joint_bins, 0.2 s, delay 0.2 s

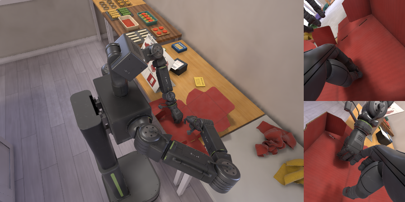R joints 76 55 -103 118 -95 34 156, 404 -94 933, 4 6 -100, 15 99 6, 47, tips 9 10 104, 22 69 105, -2 70 103, -11 65 102, -23 68 92. L joints 91 22 -143 106 -16 -8 98, 394 19 833, 2 -5 -100, -19 98 -6, 0, tips 11 -40 102, 17 -36 103, 5 -40 103, -10 -42 102, -23 -44 92. Torso joints 790. Base. Camera -75 -518 1884, 30 57 -77, 89 -45 1

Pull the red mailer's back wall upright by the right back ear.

127 131 134 113 146 139 91 142 129 129 128 127 127 128 128 128 128 128 128 128 128 128 128 128 128 128 128 128 128 128 0 128 128 128 128 128 128 128 128 128 128 128 128 128 128 128 128 128 128 128
